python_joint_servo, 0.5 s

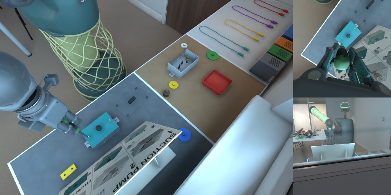R joints 155 47 12 101 -53 -67 -89, 693 -489 229, 0 0 -100, 96 28 0, 31. Torso joints 531. Camera 960 -454 645, -28 37 -89, 80 60 -1
arm.servo_j([2.705, 0.818, 0.202, 1.763, -0.920, -1.167, -1.552])
arm.gripper.move(0.031)
torso.move(0.531)

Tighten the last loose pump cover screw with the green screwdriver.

arm.servo_j([2.703, 0.785, 0.165, 1.763, -0.883, -1.128, -1.330])
arm.gripper.move(0.021)
torso.move(0.530)
